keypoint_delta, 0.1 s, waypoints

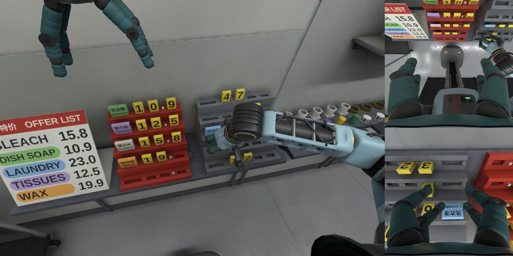R 101 475 339, -9 92 38, -98 -1 -20, 59, tips 18 -38 131, 19 37 131, -19 38 131, -19 -15 132. L -140 132 266, 0 100 0, 98 0 20, 112, tips 19 66 131, 19 -66 131, -19 -66 131, -19 66 131. Base. Head -11 49. Camera 1421, 0 75 66, 100 0 0

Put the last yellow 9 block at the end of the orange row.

R559500520498500499506500501t500500500i500500499m500499500r500500500 L500500500499500500499500500 B500500500 E500499
